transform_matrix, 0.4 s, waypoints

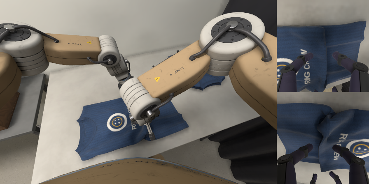R 301 -30 94, 27 -6 -96, -27 95 -14, 45, tips 0 -31 146, 0 30 147. L 432 16 94, 5 -27 -96, 29 -92 28, 44, tips 0 31 146, 0 -30 147. Base. Head 0 54. Camera 92 1 610, 58 0 -81, 0 -100 0
right matrix: -0.925 -0.265 0.272 0.301 -0.292 0.954 -0.062 -0.030 -0.244 -0.137 -0.960 0.094; gripper: 0.045; thumb: 0.000 -0.031 0.146; index: 0.000 0.030 0.147
left matrix: 0.955 0.292 0.051 0.432 0.294 -0.915 -0.275 0.016 -0.034 0.277 -0.960 0.094; gripper: 0.044; thumb: 0.000 0.031 0.146; index: 0.000 -0.030 0.147
base: 0.000 0.000 0.000
head: -0.001 0.948

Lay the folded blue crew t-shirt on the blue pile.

right matrix: -0.718 -0.672 0.181 0.335 -0.680 0.733 0.021 -0.087 -0.147 -0.108 -0.983 0.118; thumb: 0.000 -0.032 0.146; index: 0.000 0.031 0.147
left matrix: 0.954 0.300 0.004 0.426 0.295 -0.938 -0.184 0.051 -0.051 0.177 -0.983 0.139; gripper: 0.045; index: 0.000 -0.031 0.147
